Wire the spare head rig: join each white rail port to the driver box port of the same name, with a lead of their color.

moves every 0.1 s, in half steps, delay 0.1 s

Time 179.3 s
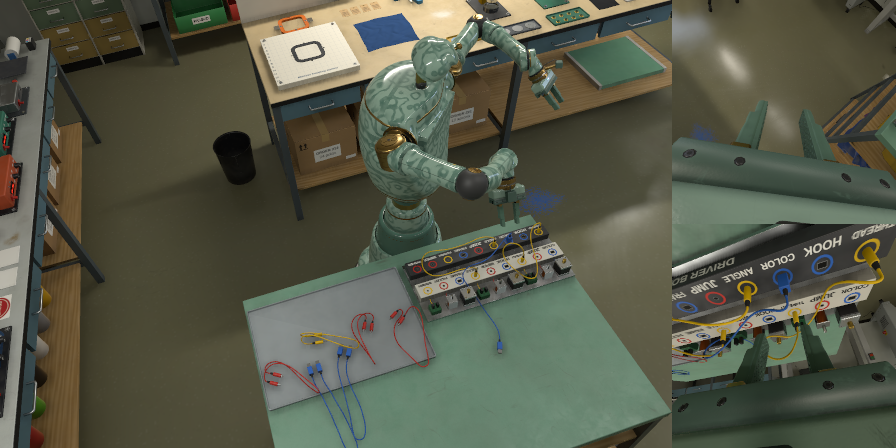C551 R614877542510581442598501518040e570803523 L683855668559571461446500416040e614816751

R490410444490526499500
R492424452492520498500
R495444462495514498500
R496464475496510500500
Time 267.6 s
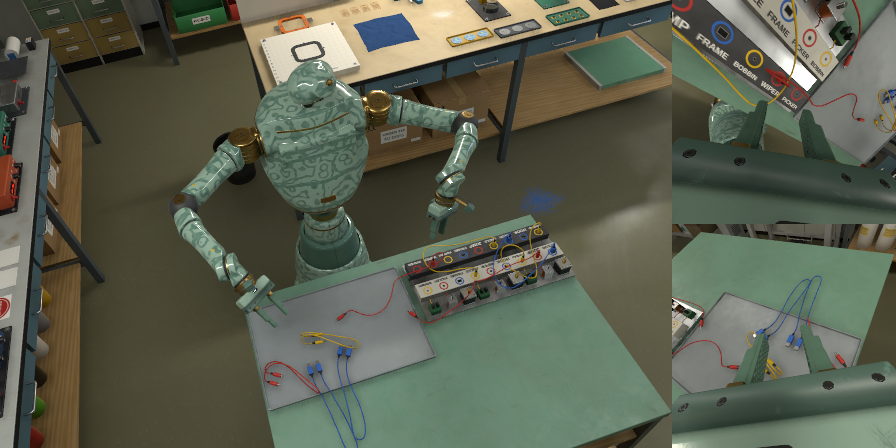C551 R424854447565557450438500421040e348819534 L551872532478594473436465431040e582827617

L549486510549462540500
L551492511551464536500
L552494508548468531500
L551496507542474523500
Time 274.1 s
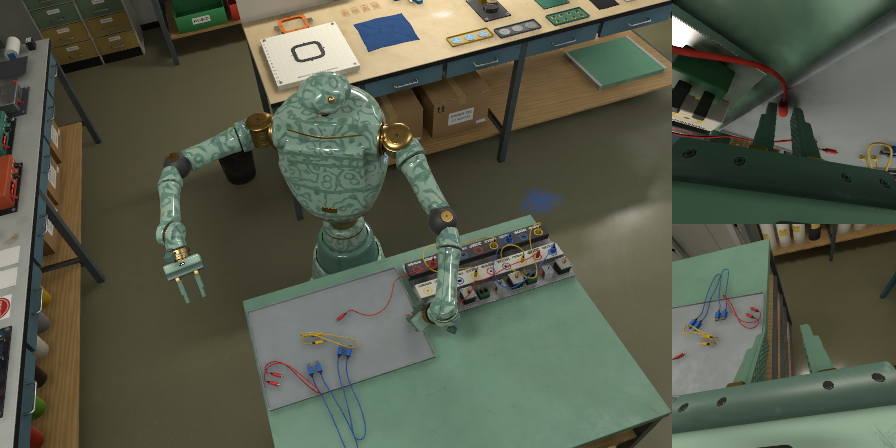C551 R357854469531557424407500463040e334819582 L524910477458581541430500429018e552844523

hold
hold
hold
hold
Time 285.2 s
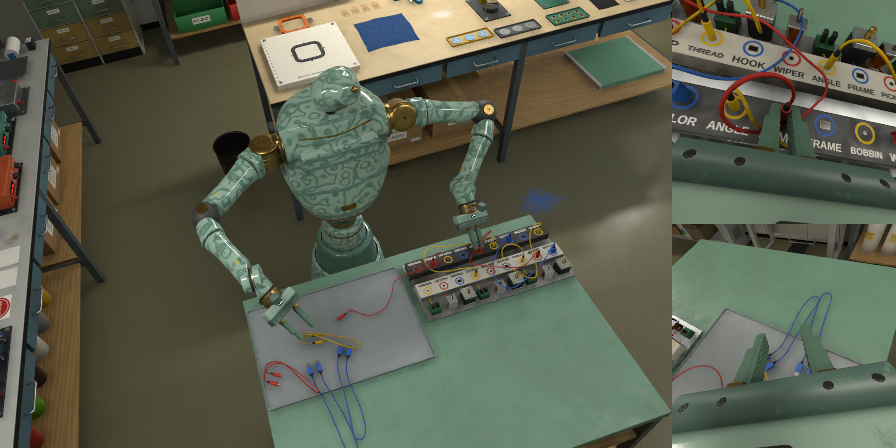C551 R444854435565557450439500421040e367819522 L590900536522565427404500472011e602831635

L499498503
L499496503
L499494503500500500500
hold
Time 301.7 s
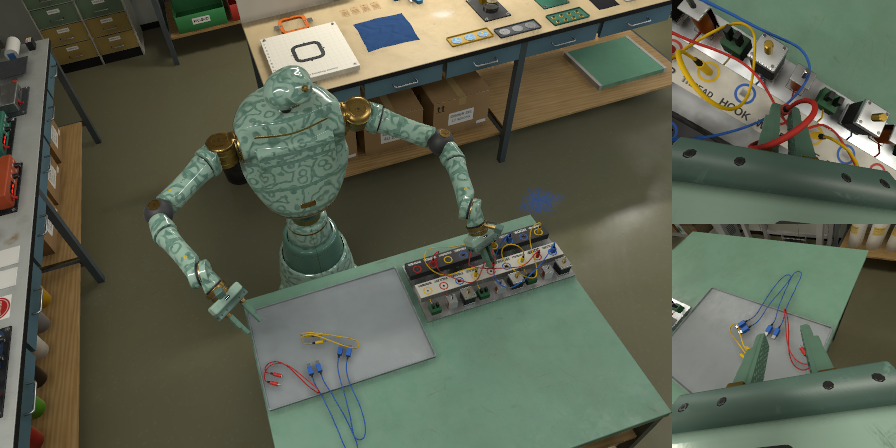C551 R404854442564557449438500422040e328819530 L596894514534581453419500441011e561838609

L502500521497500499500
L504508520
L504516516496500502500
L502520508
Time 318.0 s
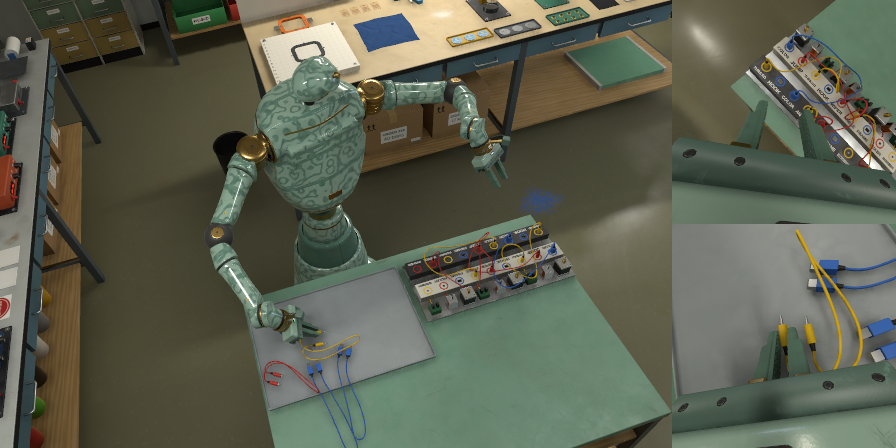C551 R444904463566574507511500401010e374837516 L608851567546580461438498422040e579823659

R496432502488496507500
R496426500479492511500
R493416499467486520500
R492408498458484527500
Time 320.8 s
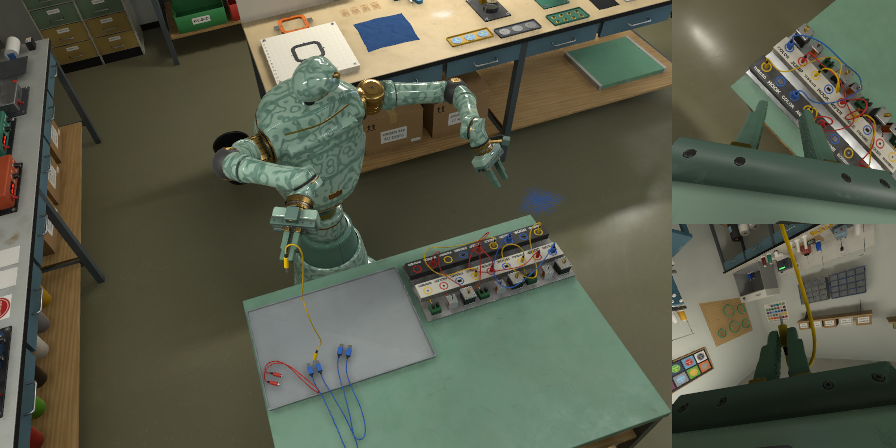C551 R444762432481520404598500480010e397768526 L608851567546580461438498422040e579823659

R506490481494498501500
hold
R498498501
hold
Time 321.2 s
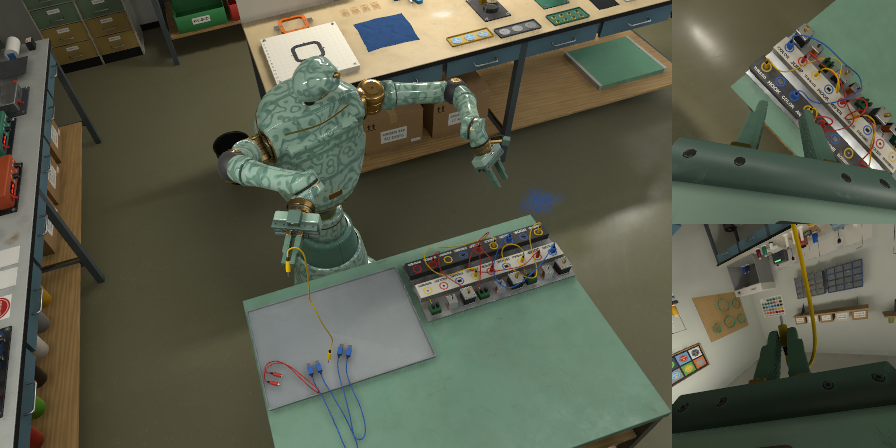C551 R445760428482517403598500482010e401769525 L608851567546580461438498422040e579823659

hold
hold
hold
hold
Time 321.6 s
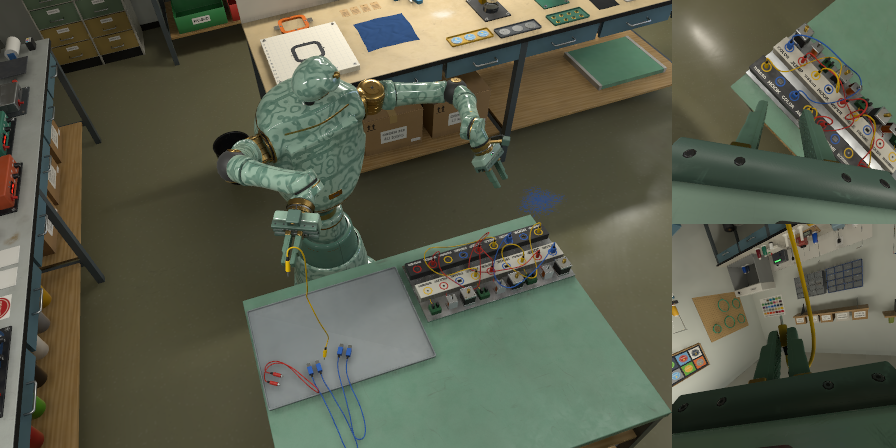C551 R445760428482517403598500482010e401769525 L608851567546580461438498422040e579823659

hold
hold
hold
hold
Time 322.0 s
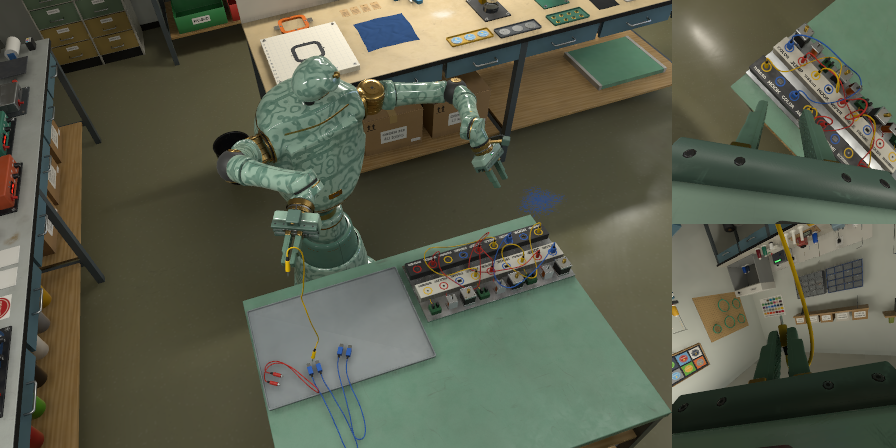C551 R445760428482517403598500482010e401769525 L608851567546580461438498422040e579823659

hold
hold
hold
B501500502
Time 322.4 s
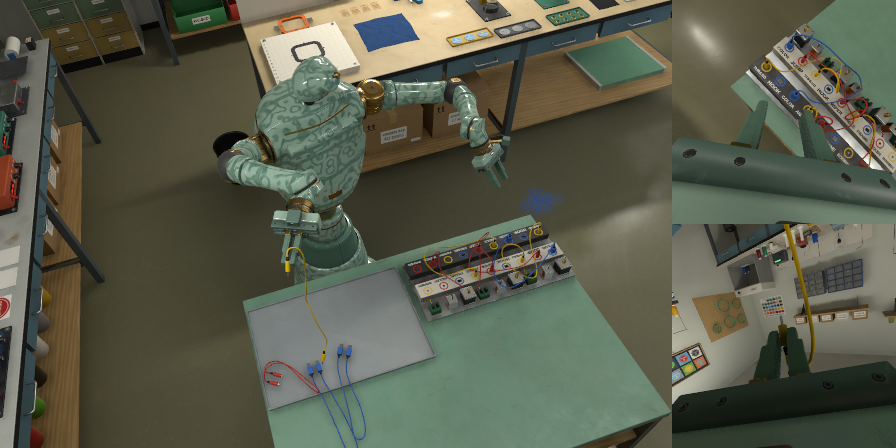C551 R445760428482517403598500482010e401769525 L608851567546580461438498422040e579823659

B503501509
B507502522
B512503536
B517504549
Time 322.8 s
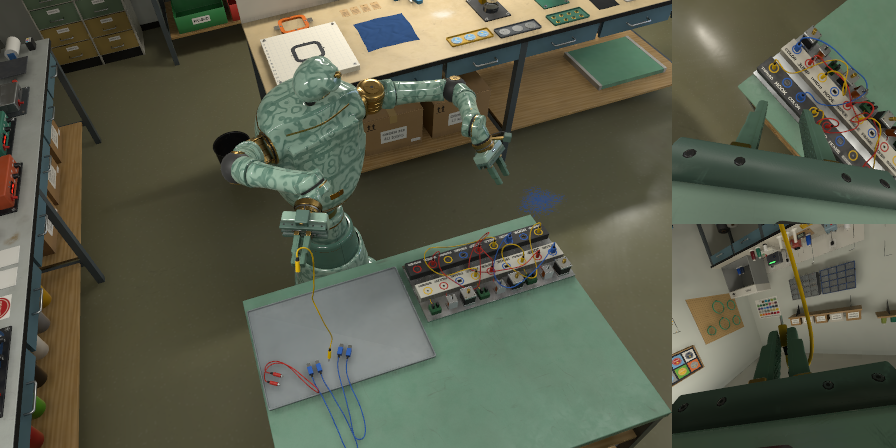C551 R454760427486517402599500486010e404769523 L611851573548580463441498419040e579823662

B520506559
B522507567
B524507572
B524507573
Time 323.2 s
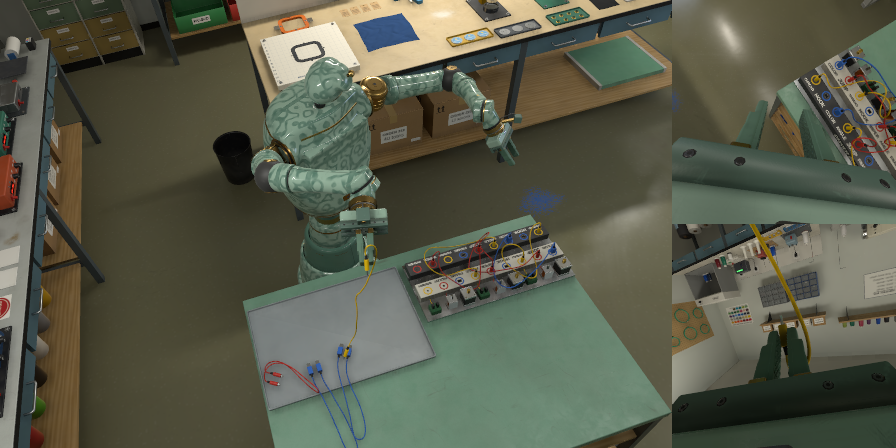C551 R497760426503517402600500503010e429769513 L626851598553580472456498410040e578823678

B524507572
B523507569
B521506562
B517505552
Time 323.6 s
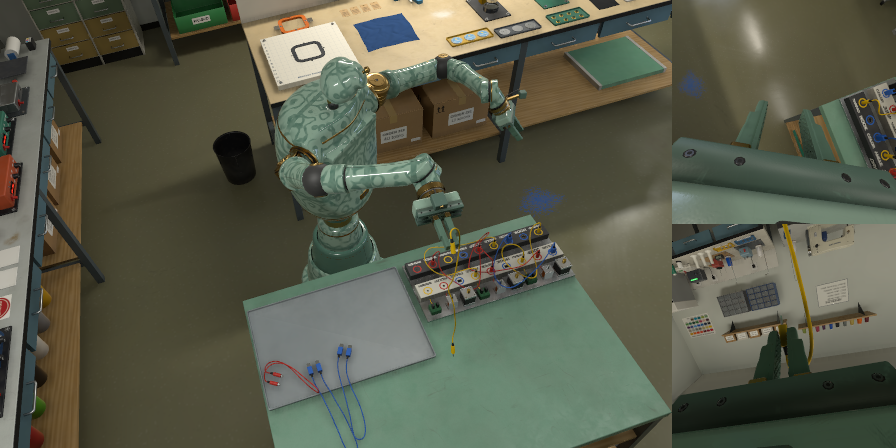C551 R546760435523517404597500523010e462769505 L637851629558580484475498403040e573823699

B514504541
B509503527
B504501513
hold
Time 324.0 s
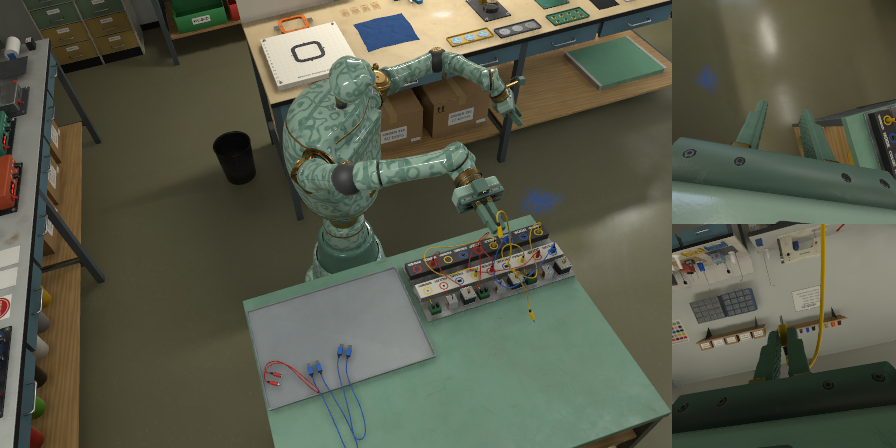C551 R570760444533517407594500534010e482769505 L640851646559580490486498401040e569823710

hold
hold
hold
hold
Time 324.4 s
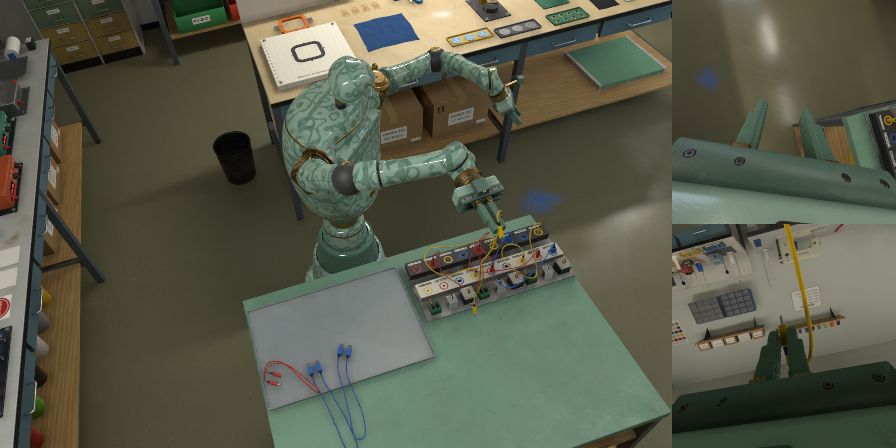C551 R570760444533517407594500534010e482769505 L640851646559580490486498401040e568823711

hold
hold
hold
hold
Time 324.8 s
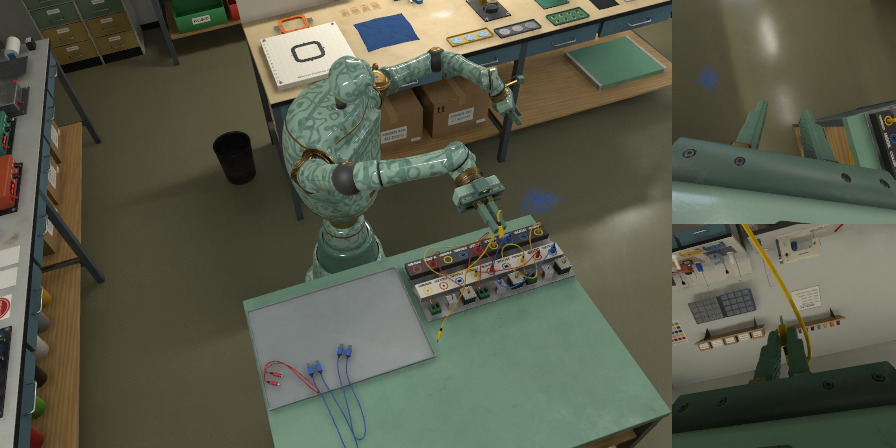C551 R570760444533517407594500534010e482769505 L640851646559580490486498401040e568823711

hold
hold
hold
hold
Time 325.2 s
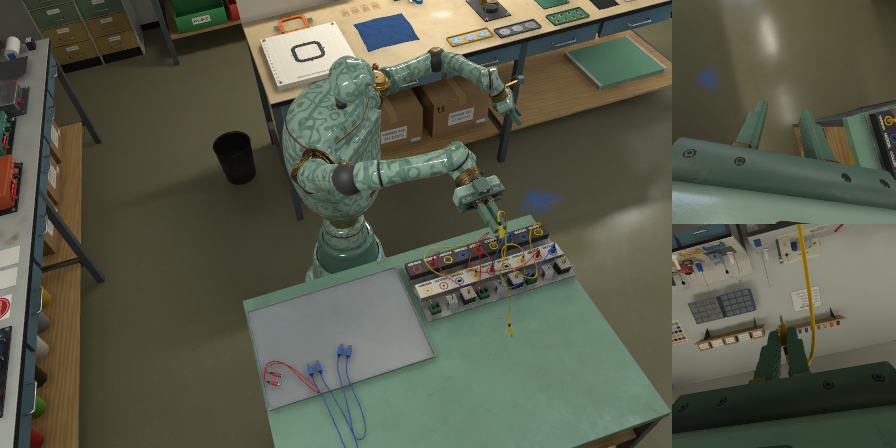C551 R570760444533517407594500534010e482769505 L640851646559580490486498401040e568823711

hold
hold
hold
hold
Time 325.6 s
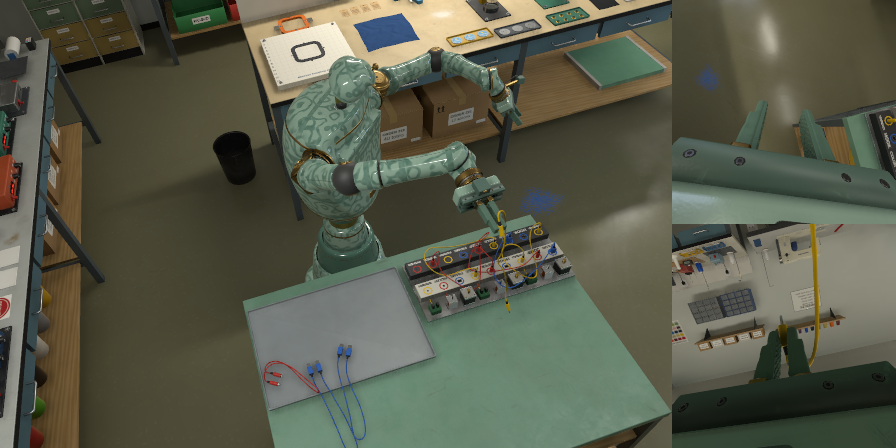C551 R570760444533517407594500534010e482769505 L640851646559580490486498401040e568823711

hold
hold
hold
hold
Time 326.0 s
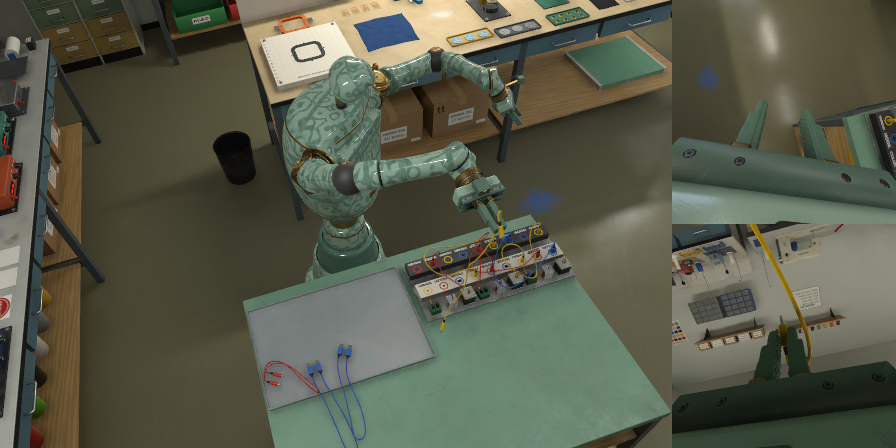C551 R570760444533517407594500534010e482769505 L640851646559580490486498401040e568823711

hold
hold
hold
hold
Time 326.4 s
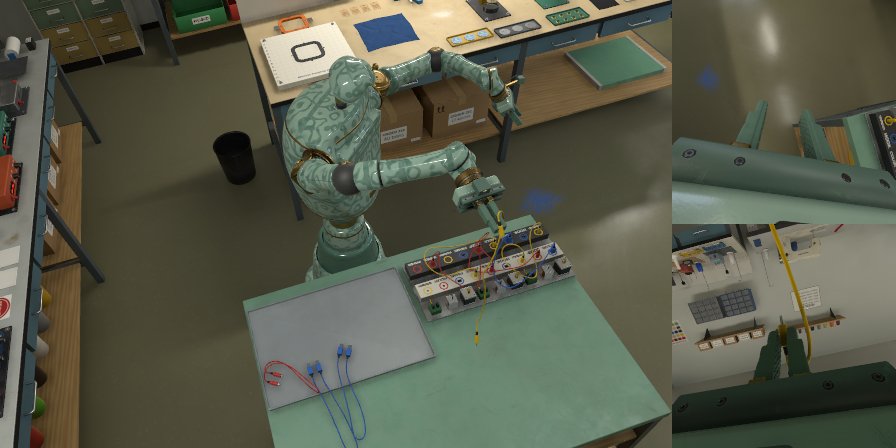C551 R570760444533517407594500534010e482769505 L640851646559580490486498401040e568823711

R501512490
R504528478
R506546460
R507558451
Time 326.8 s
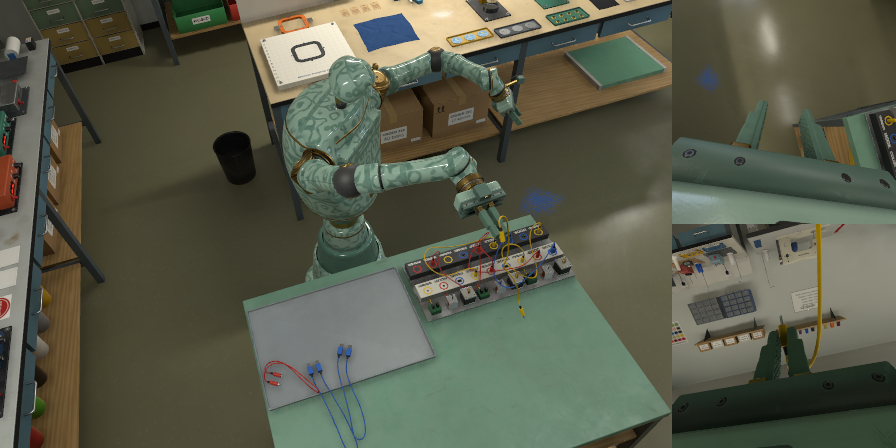C551 R570764441533517407594500534010e483771504 L640851647559580490486498401040e568823711

R510564447500502500500
R510562451
R508552464
R504542473
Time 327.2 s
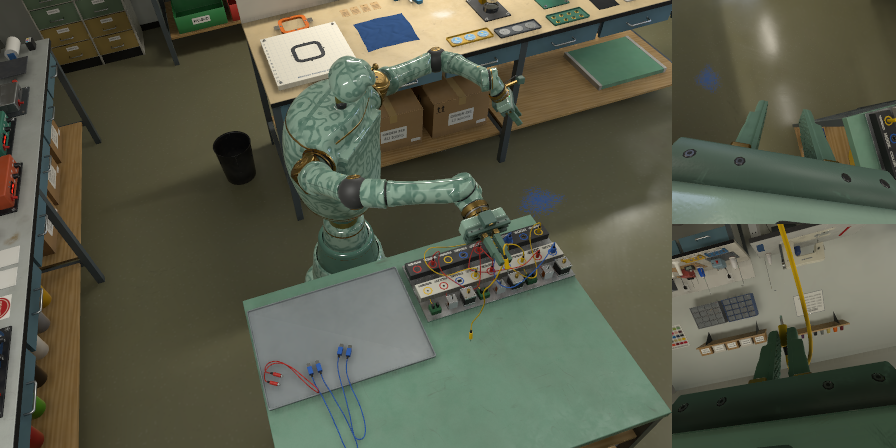C551 R573777430532517407594500533010e486778500 L640851646559580490486498401040e568823711

R502534483
R501534488
R502536495
R500540500
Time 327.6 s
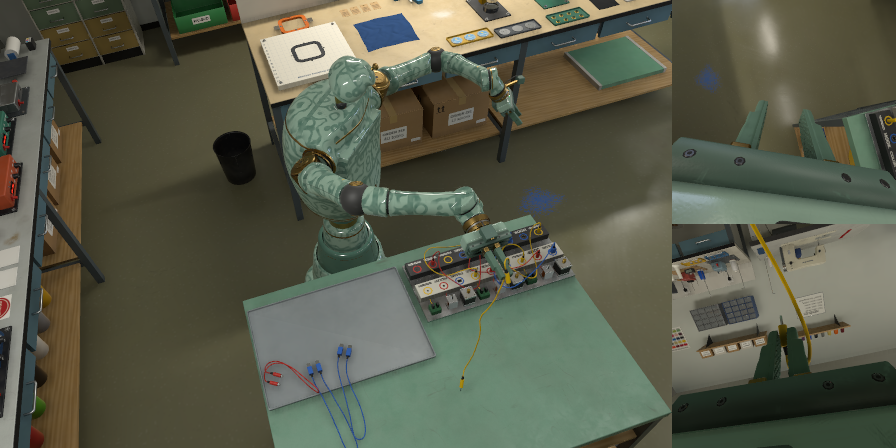C551 R573785427532517407594500533010e487783498 L640851646559580490486498401040e568823711

R499548507
R498558517
R497574536502502499500
R494590553e494494501
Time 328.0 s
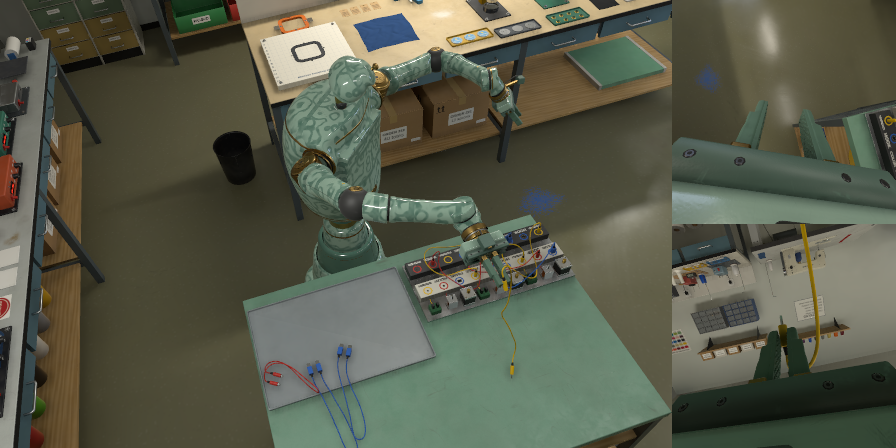C551 R574796429532517407594500533010e485785496 L640851646559580490486498401040e568823711

R490596574507504501500e504482512
R486598592513508502500e514482517
R484594606520512503500
R485586615522514504500
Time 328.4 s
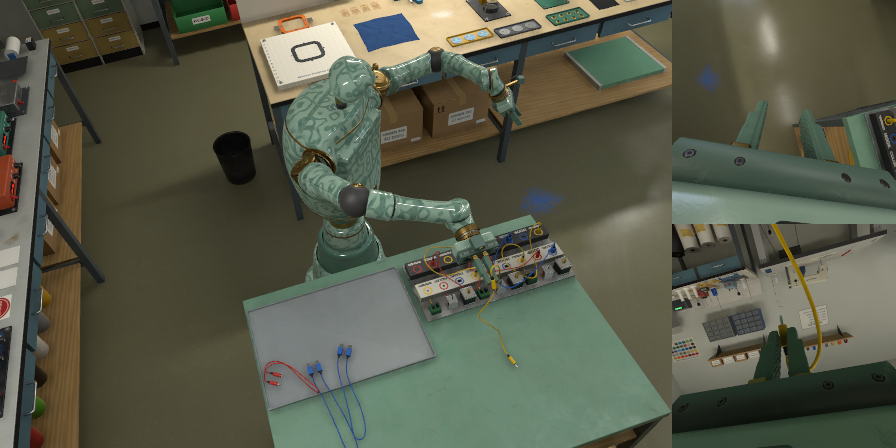C551 R572816445529522407595499530010e486783497 L640851646559580490486498401040e568823711

R485582619525516505500
R485582624527518504500
R484582622527518504500
R484582622525516505500
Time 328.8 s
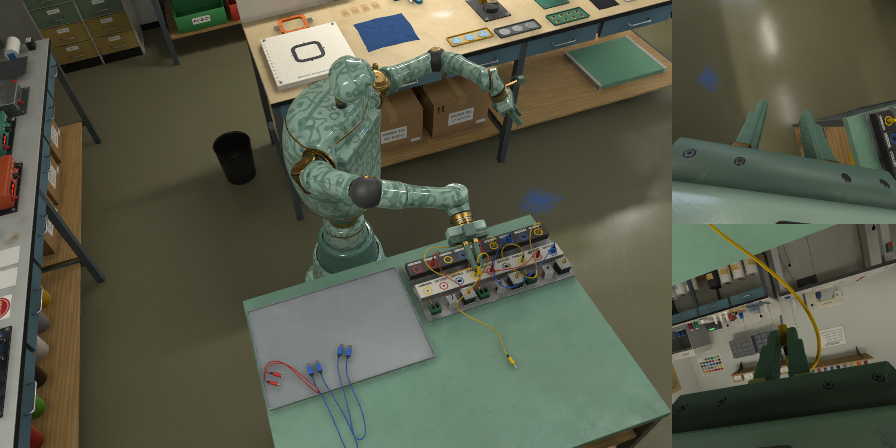C551 R569833470518539410598496519010e493782503 L640851646559580490486498401040e568823711

R484580622525516505500
R485580624525518505500
R486582626525518505500e552538538
R486582626525516505500e552548538
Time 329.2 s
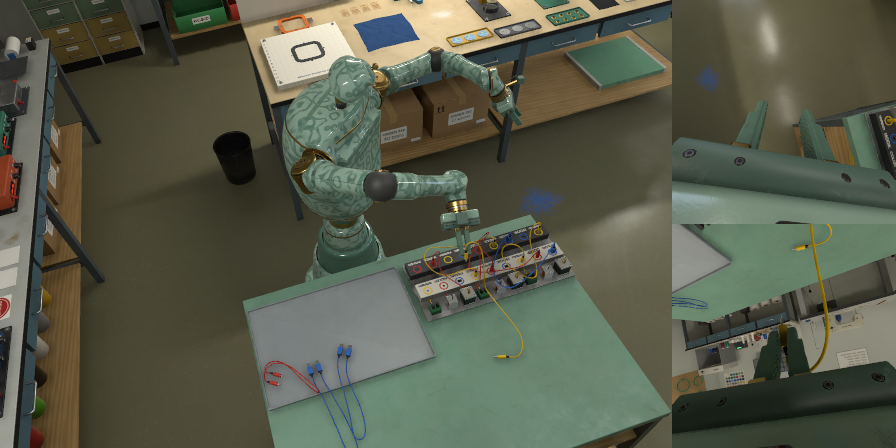C551 R565851495507554416600497506010e504785511 L640851646559580490486498401040e568823711

R486586621522516504500e550556539
R486590614520516503500
R489600597515510503500
R492604575
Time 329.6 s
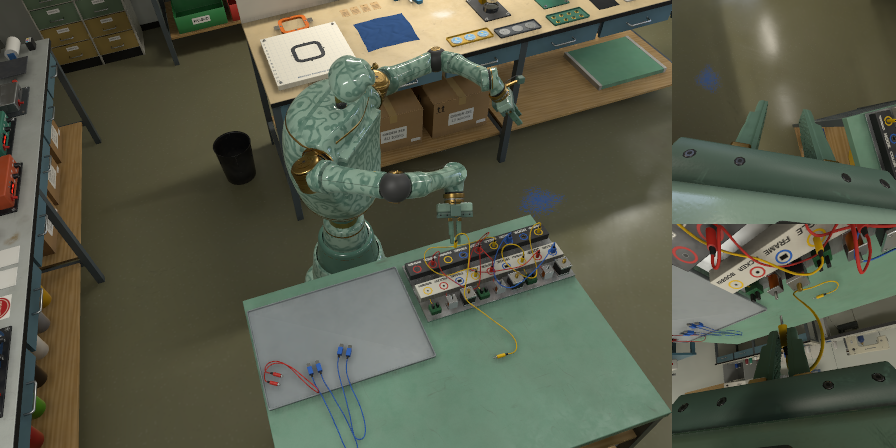C551 R563869519496566425600499494010e514796519 L640851646559580490486498401040e568823711

R495596550504500500500
R496582531502500499500
R499562514
R500542504
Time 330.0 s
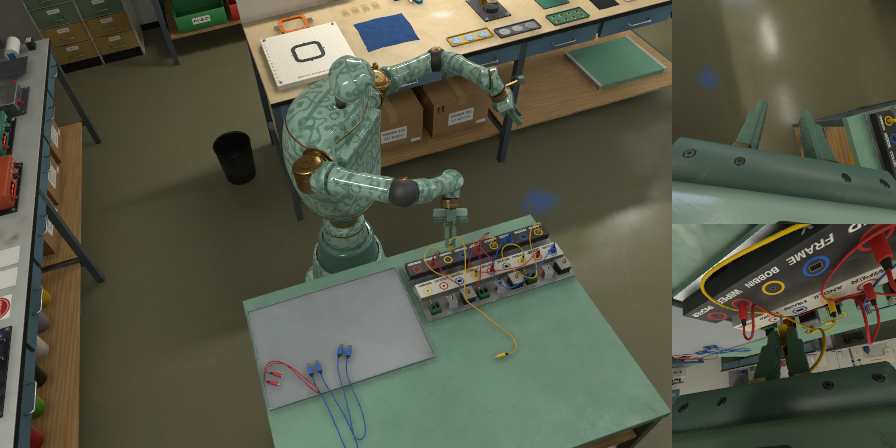C551 R562888528495567426600500493010e521811527 L640851646559580490486498401040e568823711

R499522503
hold
hold
hold
R498506496
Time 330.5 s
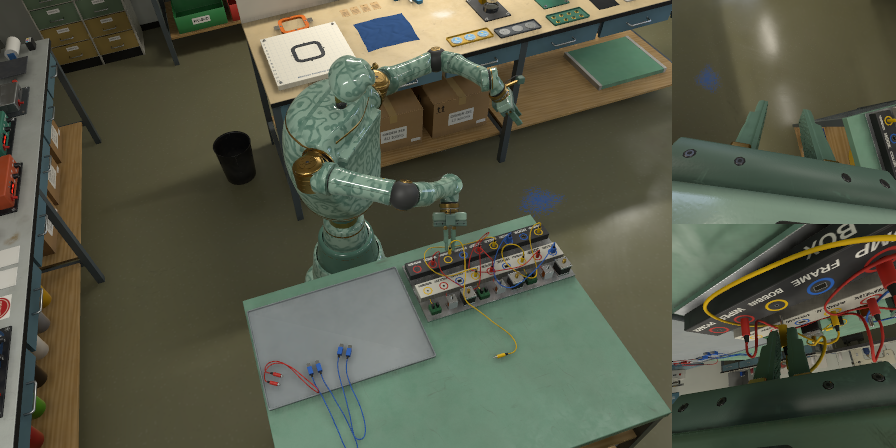C551 R562892529495567426600500494010e521815528 L640851647559580490486498401040e568823711

R494512494e498516492
R494516494
R495516496
R496512497
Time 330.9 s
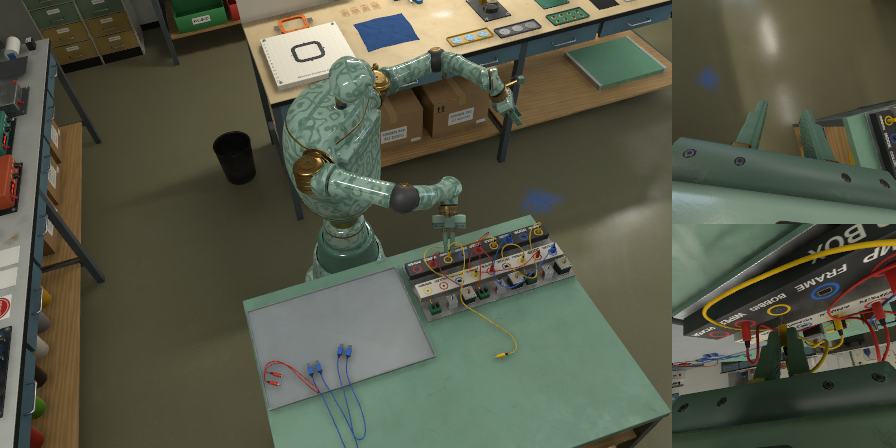C551 R561895528495567426600500494010e521818527 L640851646559580490486498401040e568823711

R498510501
R498510501
R500510500
hold
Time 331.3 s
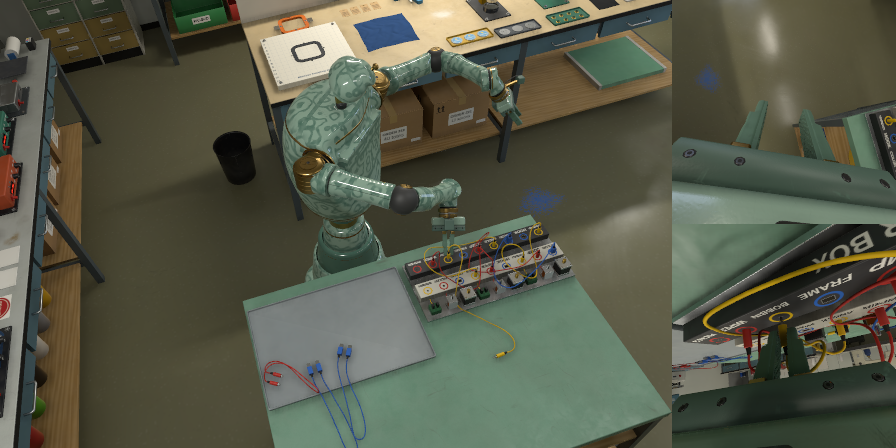C551 R561898528495567426600500494010e521819527 L640851647559580490486498401040e568823711

hold
hold
R500508500502500499500
R500514500
R499520498504500500500
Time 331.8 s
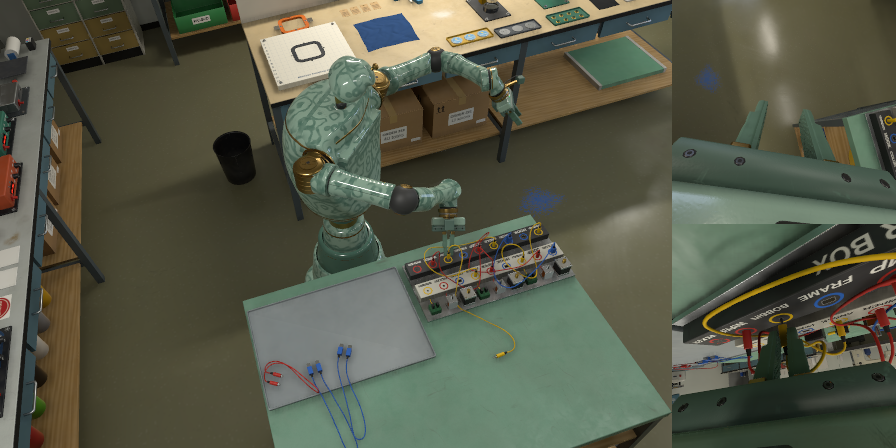C551 R561898528495567426600500493010e521820527 L640851647559580490486498401040e568823711

R499524498
R499526498507500501500
R499526498
R499522498
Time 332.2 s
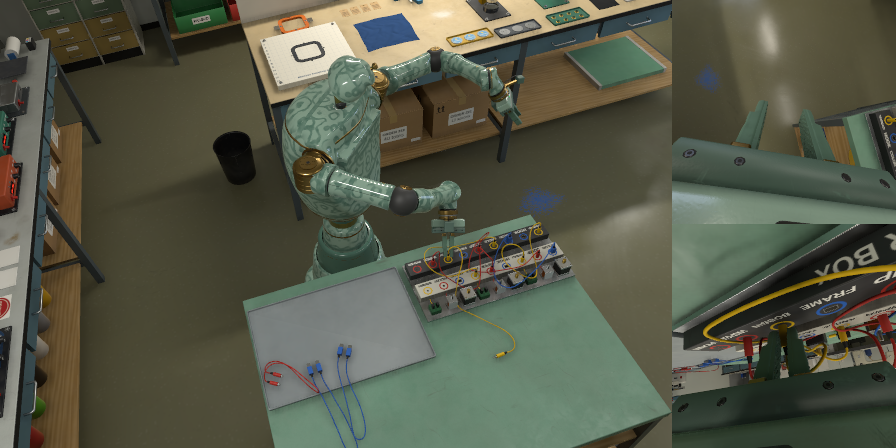C551 R561900528495568426600500493010e521822527 L639851647559580490486498401040e568823711

R499520498506498499500
hold
R499518498
R499516498
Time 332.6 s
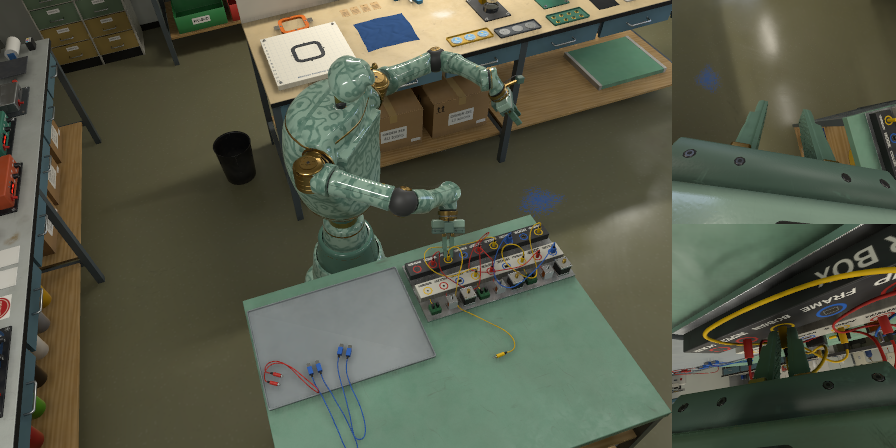C551 R561901528496568427600499493010e521822527 L639851647559580490486498401040e568823711

R499510498503500501500
R499502498501500502500
R500498500499500503500
R500496500
R500494500
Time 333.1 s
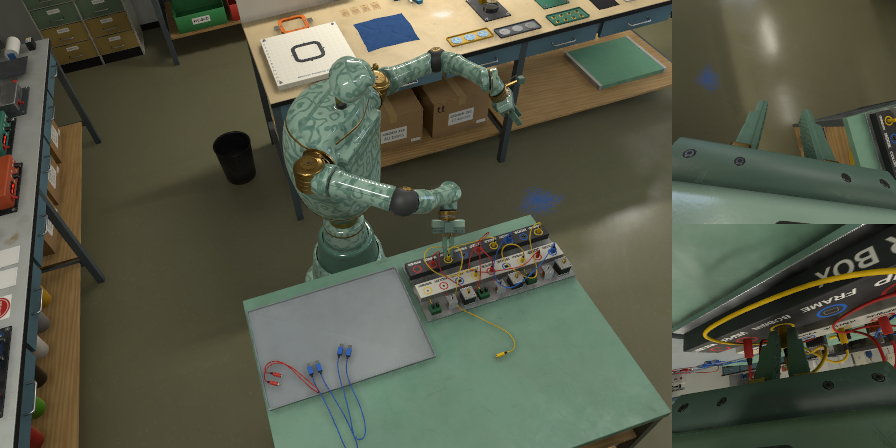C551 R561901528495568427600500493010e521822527 L640851646559580490486498401040e568823711

hold
hold
R500496500497500499530 L500504513491492500500
R500498500 L504508529483480502500
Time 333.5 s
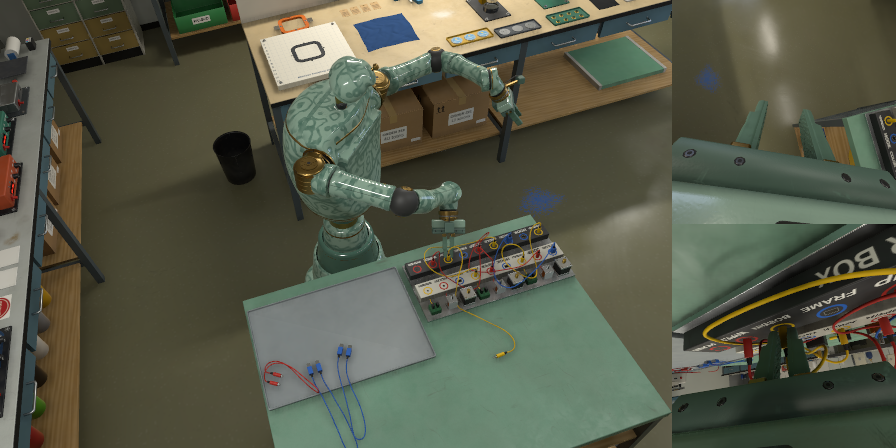C551 R561901528495568427600501493010e521822527 L640851646559580490486498401040e568823711

R498500501 L509512543471468504500
R498498501 L512514548461458507500
R499486510 L512516552453450509500
R498468522 L512516555447444511500
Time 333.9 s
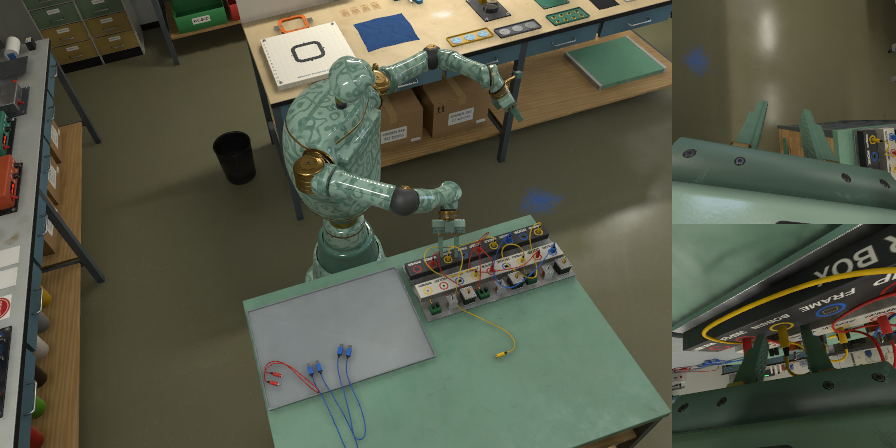C551 R561900528495567426600500493040e521822528 L642853654559579487507479403040e564823716

R498446530502500495500 L512516555443440512500
R496428531503502489500 L510516552442438515500
R491412509511508474500 L510514549442440515500
R485404485519516456500e456424426 L511514546443440517500
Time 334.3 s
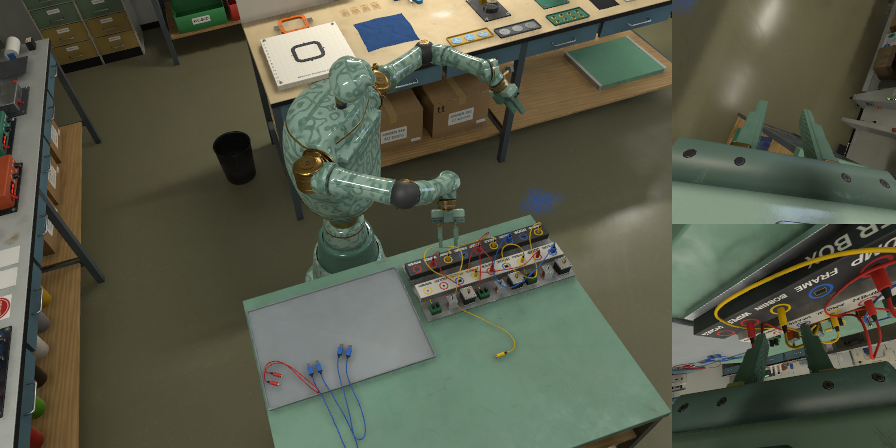C551 R561890533497568427600496493040e521814528 L644857665559578481547447430040e557821723

R475412461527522445500e426424397 L509512545444442519500
R466424446531524440500 L509514545442440520500
R461442437536526440500e383474379 L509512547443442521500
R459458431541528441500e364498382 L509516547443442524500
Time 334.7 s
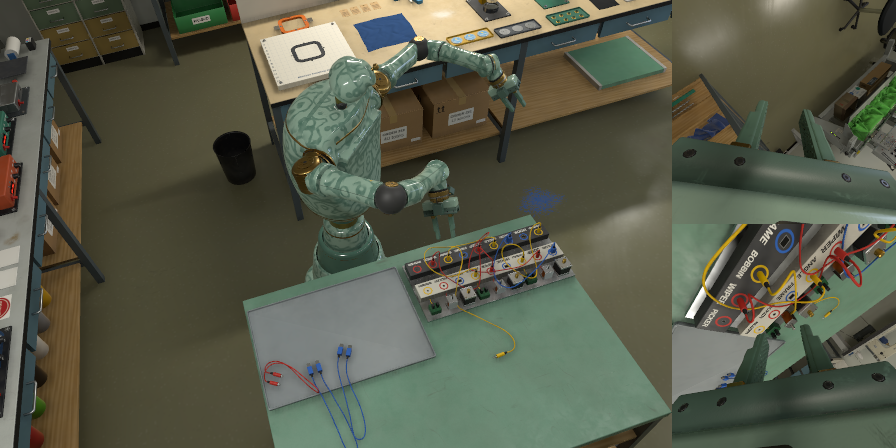C551 R557872527516578439590464477040e508799509 L647860675559576474575436483040e552819727

R459470433544530447500e351522392 L511512546444442523500
R458478434548530449500e340544409 L510516549445442525500
R458482434550530453500e330560428 L513514554444444526500
R457484432554530457500e324562452 L512516557444446528500
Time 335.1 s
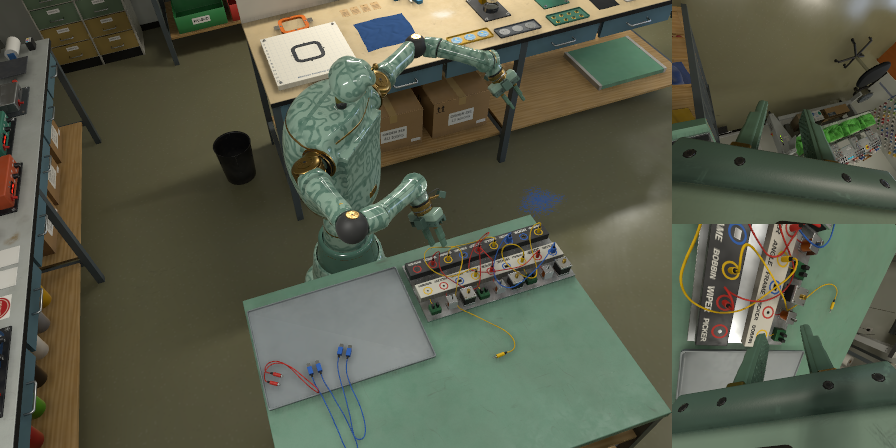C551 R548865513538583460563445445040e477803486 L649863685559574467579454540040e549818730

R456482431558528460500 L512516555452450526500
R453482430560528463500 L511514551461458521500
R449480423563528469500 L509512543470470516500
R448476421560526472500 L506510533479480511500
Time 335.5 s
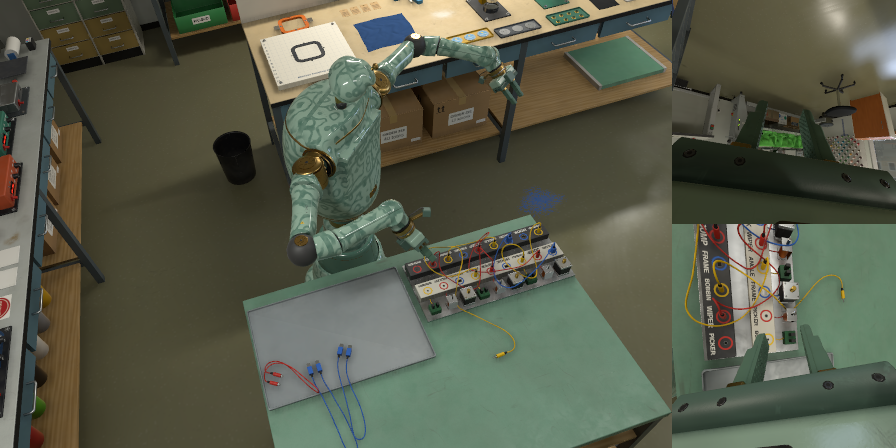C551 R539861499556581484534460415040e441814480 L651866696559572462563489577040e549818730

R453476425552520479500 L504506516489490506500
R458480434543514483500 L501502506
R469486451530510488500
R478490467520506494500 L500500500
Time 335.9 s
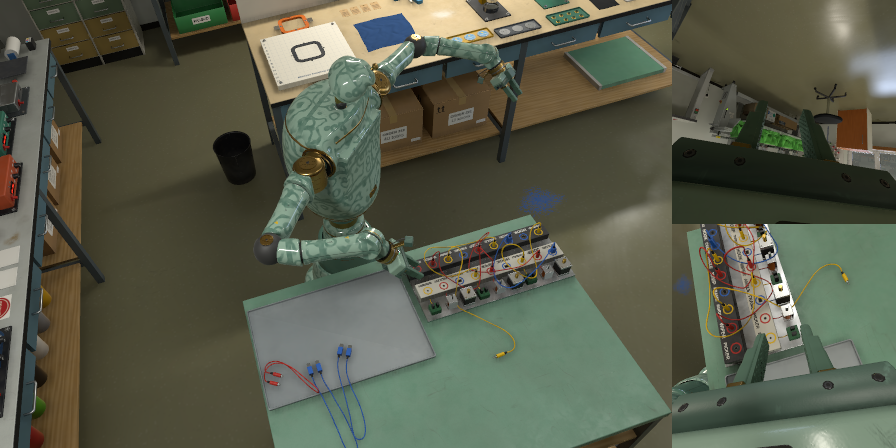C551 R529857483568573504515492402040e419816485 L652868701559570460556500583040e549818730

R487494484
hold
R500500500500500500500
hold
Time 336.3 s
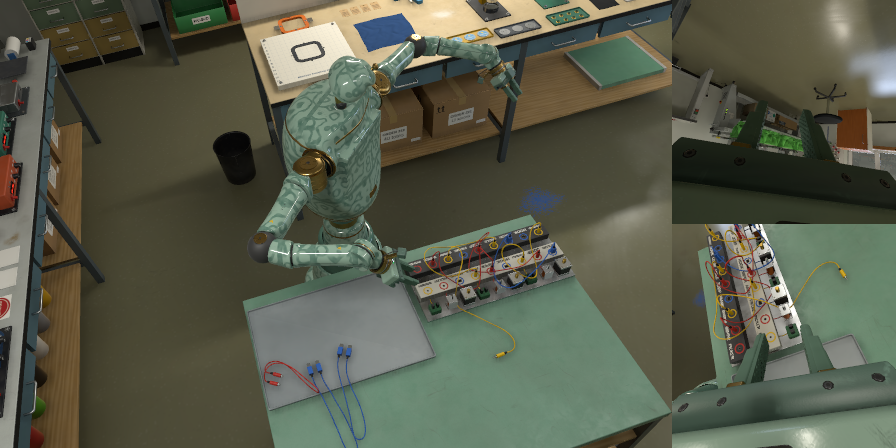C551 R526855479570571509513500401040e416816487 L652868701559571460556500583040e549818730

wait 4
R498502501
hold
hold
R500498500
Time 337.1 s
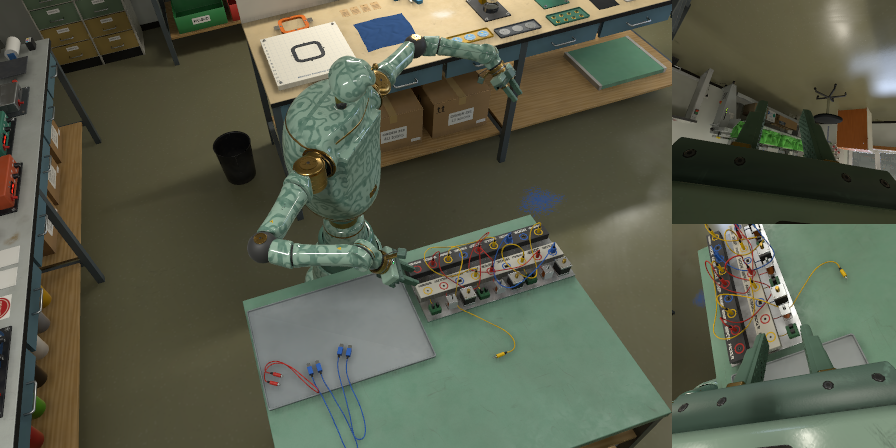C551 R525856479570571509513500401040e416816487 L652868701559571460556500583040e549818730

hold
B500501499
B500502495
B499505488
B499508482
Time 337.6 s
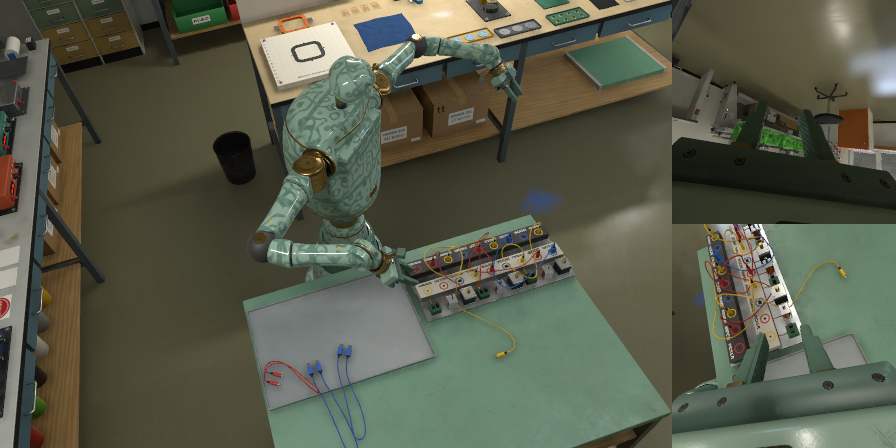C551 R525855479570571508512500401040e416816487 L653868699558571460557500582040e550818730

B499512476
B499514470
B498517463
B498520457
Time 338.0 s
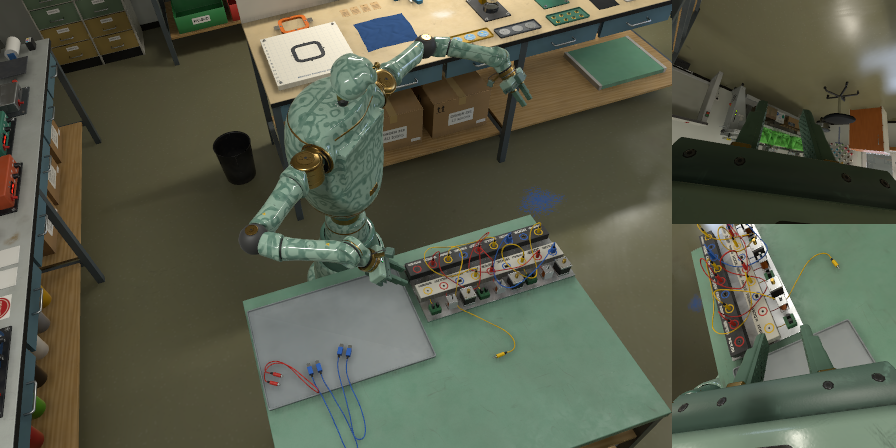C551 R516855479571571503504500400040e409816495 L661868690555571456563500578040e559818728

B499522452
B499524448
B498527443
B498529438
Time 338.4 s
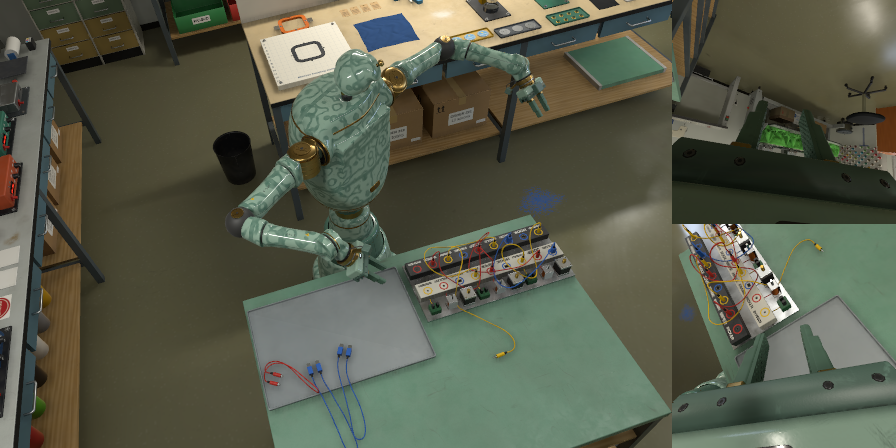C551 R500856482571570493490500401040e397816512 L674868670548571448573500568040e577818722

B498531433
B498533430
B498535425
B499536422
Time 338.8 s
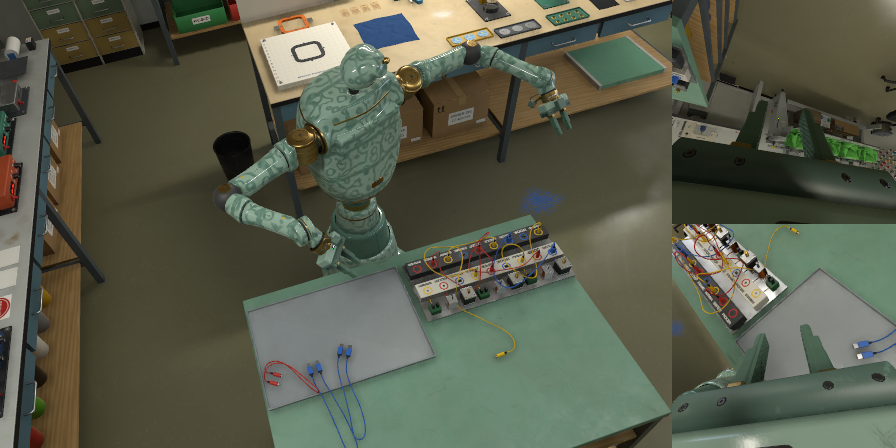C551 R479855490568570479470500404040e383816539 L686868640537571440585500552040e600818711

B499537419
B499539416
B498540413
B498541412
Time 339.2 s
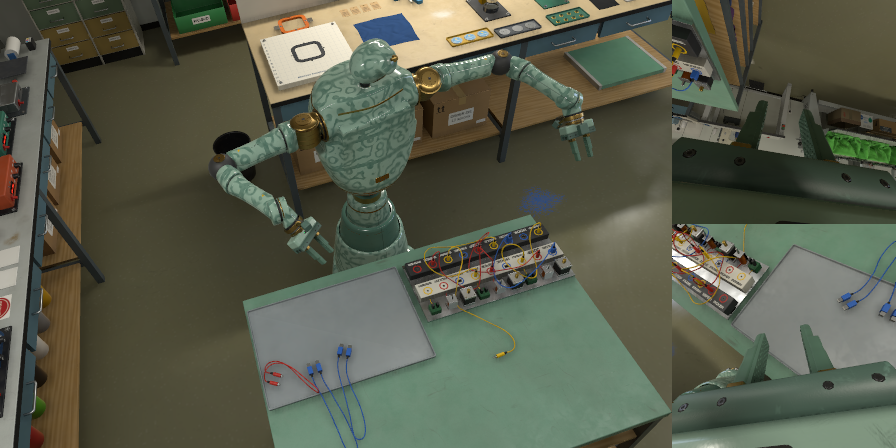C551 R455856505561570463449500414040e375816573 L692868601522571433595500531040e626818691

B498541412
B499542411
B499541412
B499541412
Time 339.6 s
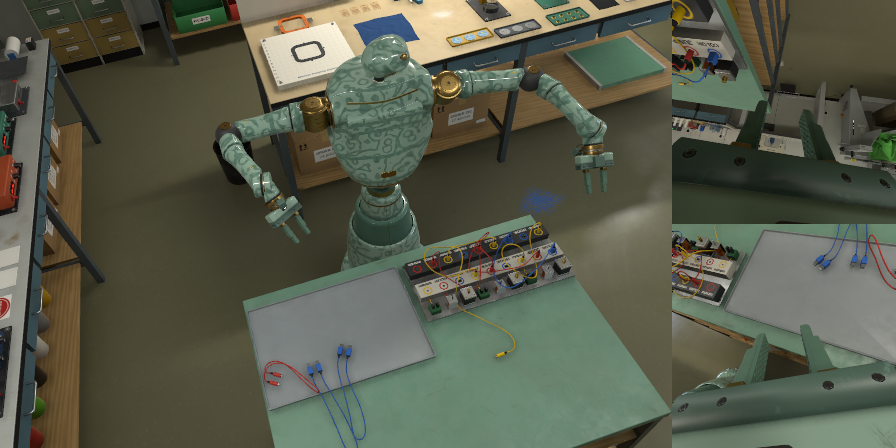C551 R436855526549570449428500430040e375816614 L689868559504571429600500505040e647818663

B499541411
B498540413
B498540413
B498539416
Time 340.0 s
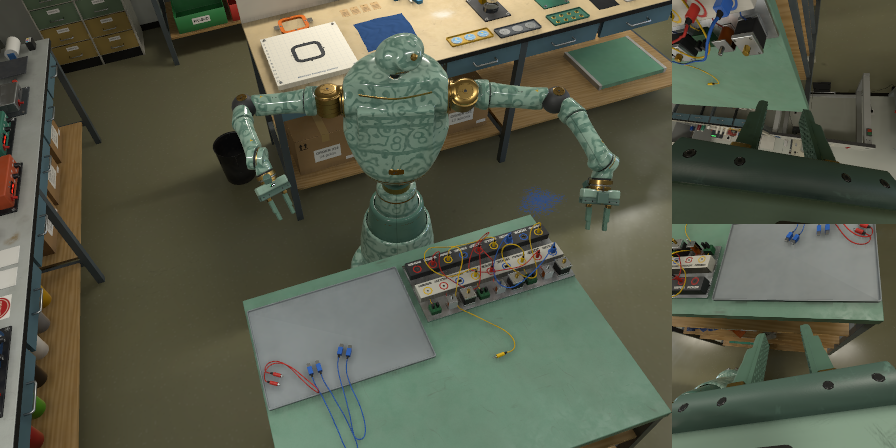C551 R421855552535570438413500451040e385816652 L675868519486571431598500480040e661818630

B499538419
B499537422
B498535424
B498533428
